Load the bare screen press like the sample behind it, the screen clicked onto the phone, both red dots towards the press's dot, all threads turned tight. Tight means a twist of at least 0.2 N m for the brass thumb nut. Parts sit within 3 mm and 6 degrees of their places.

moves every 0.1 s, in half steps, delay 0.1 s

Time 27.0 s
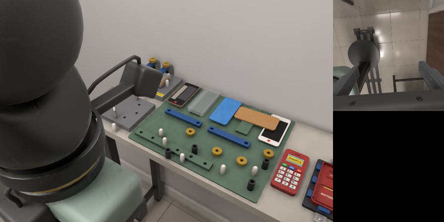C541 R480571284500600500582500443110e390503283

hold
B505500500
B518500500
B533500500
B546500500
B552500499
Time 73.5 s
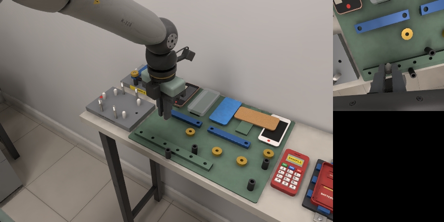C541 R492628395500600500571500430010e440520340

R428516571
R430522567501500502500
R438530558
R453536545
R474534526
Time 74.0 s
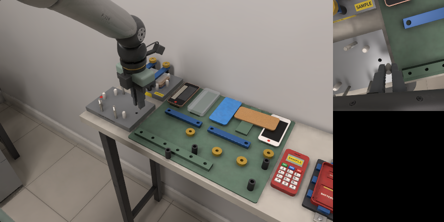C541 R474634413500600500571500430010e436521349

R490524510
R498512501
R500504500
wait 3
R500502500
hold
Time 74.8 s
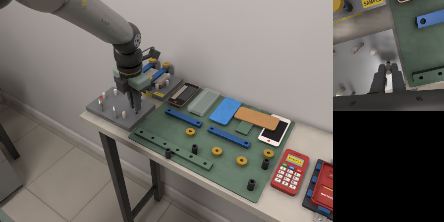C541 R472638415500600500571500430010e436524353

R501504502
R501508502
R500512500
R500512500
R500514500
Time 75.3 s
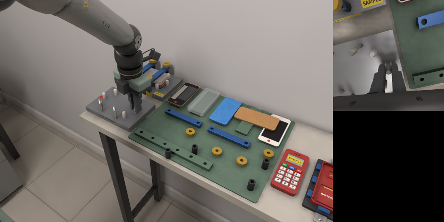C541 R472640415500600500571500430010e437524353

R500514500
R500518500
R500520500
hold
R500514500
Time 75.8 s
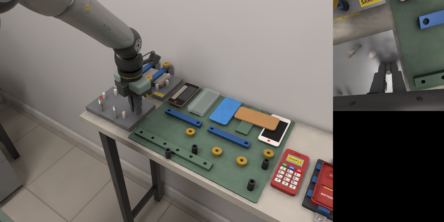C541 R472641415500600500571500430010e437525354

hold
hold
R500508500
R500502500500500500510
hold
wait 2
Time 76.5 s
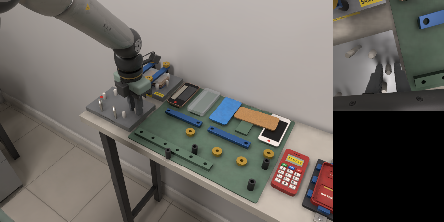C541 R472642415500600500571500430020e437525354

R500496500
R500484500
R502470499
R506452491
R513444476500498500500
R529464448498494501500
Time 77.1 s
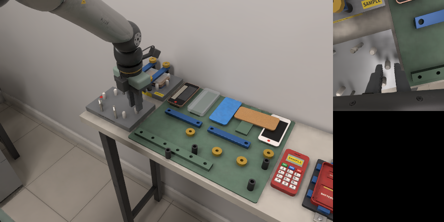C541 R473635414500600501571500430020e435523351

R545492424498490501511
R552506414500490500500
R550508411500490500500
R549510414500490500500
R549512414500490500500
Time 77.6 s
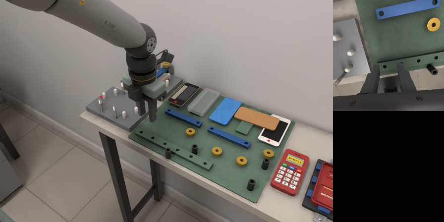C541 R484632395500600500577500436031e437518340

R545512422500490500500
R539512431499492498500
R529512450499494498500
R518508470500496500500
R508504487
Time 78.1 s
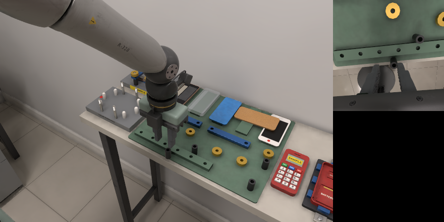C541 R495635375500600500582500442031e441518332

hold
hold
hold
hold
R500518500e514508500
R500534500
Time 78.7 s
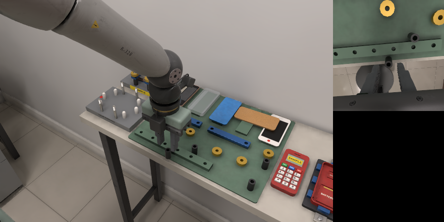C541 R496635373500600500582500443031e442518331

R502538499
R500530500
R499516498
hold
hold
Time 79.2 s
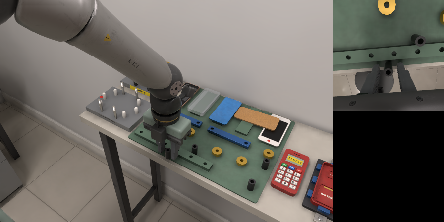C541 R496643373500600500582500443031e446521332

R500500500500500500478
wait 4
R500500500500500500494
hold
hold
R500484503
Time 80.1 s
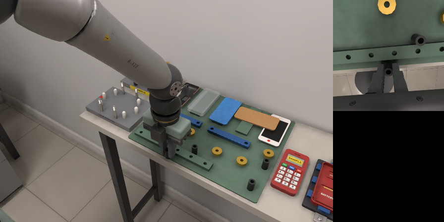C541 R496643373500600500582500443014e446521332

R496466508
R484448529499504498500
R469440554497506500500
R460446575497508500500
R456458583499510498500
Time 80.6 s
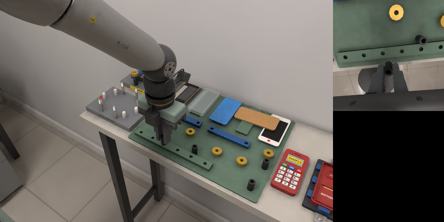C541 R492633380501600500581499441014e439517333

R452468588499510498500
R449476590500510500500
R450482592500510500500
R450486592499510498500
R450490592499510498500
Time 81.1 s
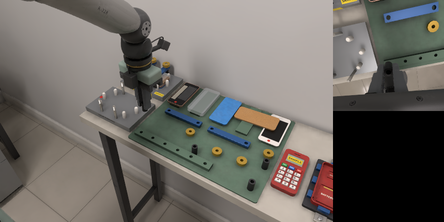C541 R479624404501600498575498433014e433517343

R450494592499510498500
R448496593499510498500
R448500593499510498500
R454508584499510498500
R462514571500508500500e500532544
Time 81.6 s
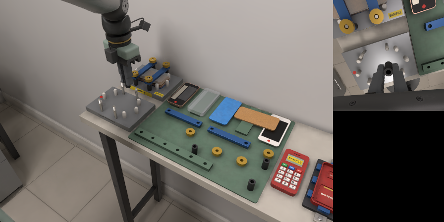C541 R465623429503600496568495426014e429523358

R475516545502504499500
R489518520502502499500
R496512505
hold
hold
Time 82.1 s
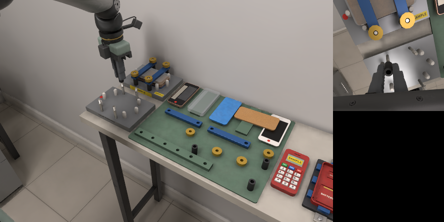C541 R459627440504600496564495424014e429529366

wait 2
R500508500
R500516500
R501520502
R498518501
R498518501
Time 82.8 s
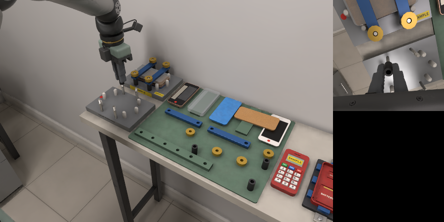C541 R459629440503600496564495424014e430529366

R498518501
hold
hold
R500500503
hold
hold
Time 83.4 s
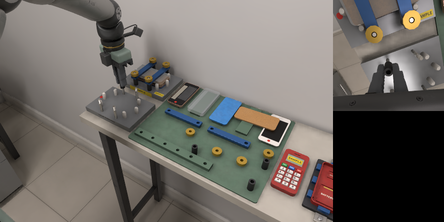C541 R459633440504600496564494424014e430531368

R498510501504500502500
R500522500506500505500
R500530500506500505500
R500530500503500505500
R500520500
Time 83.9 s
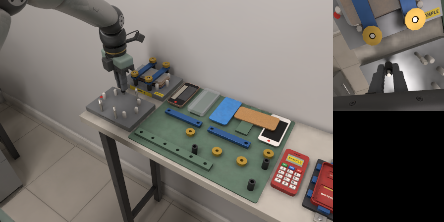C541 R459638440500600499565499424014e432532367

R501512502
hold
hold
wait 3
R500502500500500500510
hold
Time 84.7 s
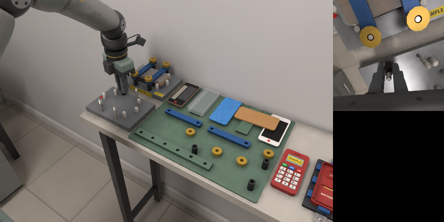C541 R459640440500600500565500424014e433533368

hold
R502500499
R502490499
R500474500
R500452500
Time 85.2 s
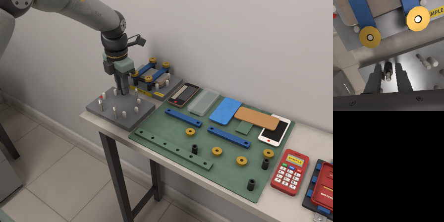C541 R459639440500600500564500424024e433533368

R502430499
R516438481500498500500
R540468452500494500500
R561494430500492500508
R567504421500492500500
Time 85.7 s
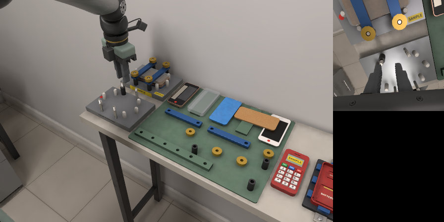C541 R463626435500600500566500425024e432526361

R569508417500490500500
R572510418500490500500
R572510418500490500500
R570512416500490500500
R570512419500490500500e532500458
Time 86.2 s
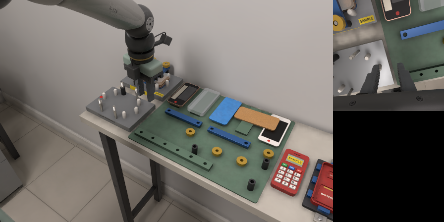C541 R482628412500600500573500431032e438523349

R570512419497490500500e534504459
R572512418499492498500e531506461
R569514417500492500500
R567516418500490500500
R564518428500490500500
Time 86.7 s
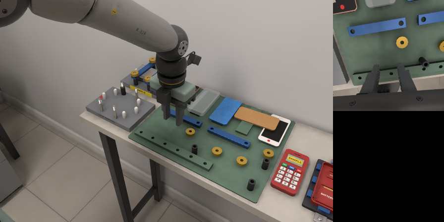C541 R502631390500600500579500438032e447524337

R552516441500494500500
R533514460500496500500
R518508480
R507502493499500498500
hold
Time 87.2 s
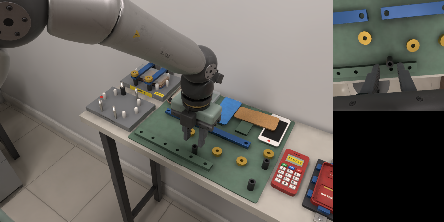C541 R514635376499600500582501443032e453527331

hold
hold
hold
R500518500
R500536500
R500538500
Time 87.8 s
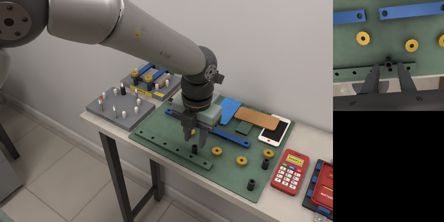C541 R514637376500600500582500443032e453527332

R500530500
R500516500
R500506500
hold
R499500498500500500477
